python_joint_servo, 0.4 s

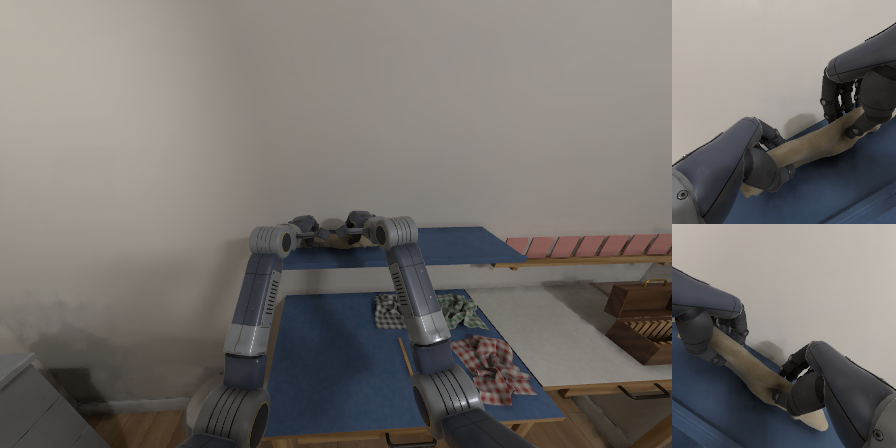R joints -2 60 -10 75 11 -66 8, 721 -79 1142, 48 21 -85, 85 11 51, 11, tips 15 32 125, 21 58 125, 4 58 125, -13 54 122, -27 54 109. L joints -14 59 2 71 4 -61 8, 728 26 1129, 47 -29 -83, -86 7 -51, 10, tips 15 -34 124, 21 -61 125, 4 -59 125, -13 -55 122, -28 -57 110. Torso joints 584. Base. Head -3 26. Camera 127 -5 1477, 90 -5 -44, -5 -100 0
right.servo_j([-0.035, 1.046, -0.167, 1.312, 0.195, -1.148, 0.143])
right.gripper.move(0.011)
right.move_thumb(0.015, 0.032, 0.125)
right.move_index(0.021, 0.058, 0.125)
right.move_middle(0.004, 0.058, 0.125)
right.move_ring(-0.013, 0.054, 0.122)
right.move_little(-0.027, 0.054, 0.109)
left.servo_j([-0.244, 1.031, 0.037, 1.244, 0.063, -1.067, 0.147])
left.gripper.move(0.010)
left.move_thumb(0.015, -0.034, 0.124)
left.move_index(0.021, -0.061, 0.125)
left.move_middle(0.004, -0.059, 0.125)
left.move_ring(-0.013, -0.055, 0.122)
left.move_little(-0.028, -0.057, 0.110)
torso.move(0.584)
base.move(0.000, 0.000, 0.000)
head.move(-0.052, 0.449)

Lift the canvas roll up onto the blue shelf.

right.servo_j([-0.045, 1.146, -0.155, 1.215, 0.222, -1.330, 0.165])
right.gripper.move(0.007)
right.move_thumb(0.015, 0.036, 0.124)
right.move_index(0.021, 0.057, 0.125)
right.move_ring(-0.013, 0.052, 0.121)
left.servo_j([-0.244, 1.130, 0.050, 1.164, 0.064, -1.262, 0.186])
left.gripper.move(0.009)
left.move_thumb(0.015, -0.035, 0.124)
left.move_index(0.021, -0.059, 0.124)
left.move_ring(-0.013, -0.056, 0.122)
left.move_little(-0.028, -0.058, 0.109)
head.move(-0.052, 0.451)
